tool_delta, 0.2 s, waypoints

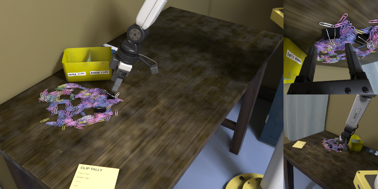R -87 549 768, -40 91 -5, 11 0 -99, 46. Camera 604, 0 61 79, 100 0 0

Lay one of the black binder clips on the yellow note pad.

R500502522500500500500
